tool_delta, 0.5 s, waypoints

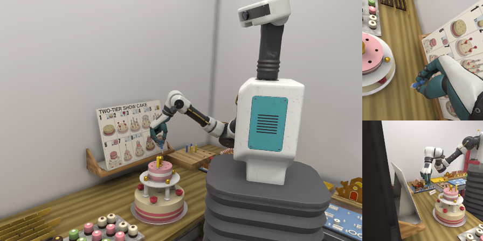R -86 426 1253, 17 99 4, -98 17 -7, 3, tips 15 35 124, 24 52 125, 6 54 125, -10 43 56, -22 42 51. Base. Camera 691, 1 25 97, 100 -4 0

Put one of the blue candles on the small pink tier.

R634525458476501444497t499510497i499497499m500494497r500499500l500500500 B500500500
